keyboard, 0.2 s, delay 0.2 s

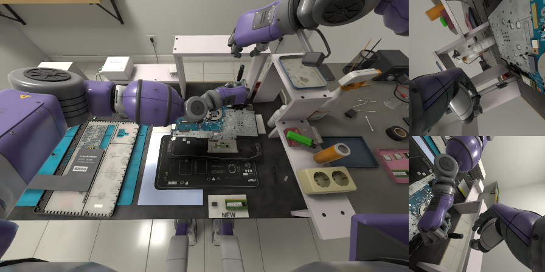R 117 232 382, 16 79 59, -97 3 23, 21, tips 15 29 125, 23 64 125, 6 65 125, -10 40 66. L 125 359 402, 29 14 95, -96 5 29, 0, tips 18 -37 105, 19 -54 108, 7 -45 63, -10 -43 56. Base. Head 0 63. Camera 500, 0 89 46, 100 0 0

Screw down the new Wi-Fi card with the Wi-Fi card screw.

R> d1 f3 w1 q12 L> thumb 1 1 1 index 0 0 -1
